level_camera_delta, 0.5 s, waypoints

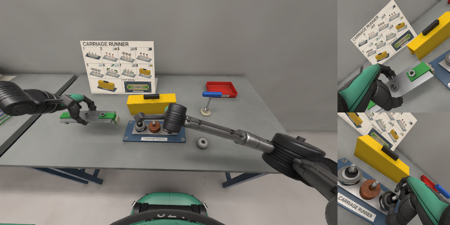R 4 424 292, 1 100 4, 2 -4 100, 24, tips 17 18 107, 17 72 108, 6 43 71, -10 40 63, -22 40 57. L -338 367 296, 1 100 1, -1 1 -100, 52, tips 15 -12 124, 24 -79 125, 7 -79 125, -10 -43 56, -22 -42 51. Base. Camera 1287, 0 76 65, 100 0 0

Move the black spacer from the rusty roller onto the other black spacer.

R500477500500500500499t500501500i500501500m500500503r500500503l501499502 L500498500500500500485t502470493i499516497m499515496r500500500l500500500 B500500500
